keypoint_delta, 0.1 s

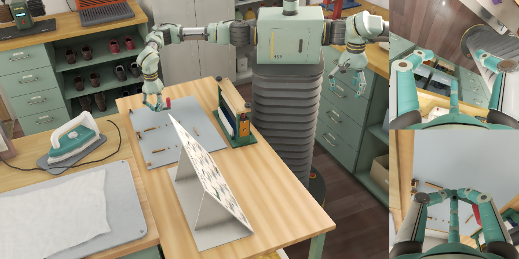R -252 884 1390, 0 100 0, 98 0 18, 14, tips 0 -14 146, 13 7 146, -13 8 146. L 501 720 1168, 0 100 0, -98 0 19, 89, tips 0 53 147, 45 -26 147, -45 -26 147. Base. Camera 1875, -5 59 80, 100 9 0

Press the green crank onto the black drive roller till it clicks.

R534494490516499498487499501t500512494i484491491m516491491 L500500500505500499496500501t500500500i500500500m500500500 B500500500
